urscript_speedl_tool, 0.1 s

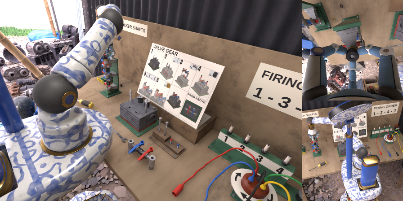R -250 359 1000, 0 100 0, 5 0 -100, 28, tips 0 -23 133, 18 11 133, -18 11 133. Base. Camera 609, 4 54 84, 100 -7 0

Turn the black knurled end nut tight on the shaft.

speedl(in_tool([-0.002, 0.007, 0.001, 0.00, 0.00, 0.92]), a=5)
rq_move(236)
set_thumb([0.000, 0.063, -0.035])
set_index([-0.086, -0.049, -0.058])
set_middle([0.074, -0.043, -0.053])
set_base([0.000, 0.000, 0.00])
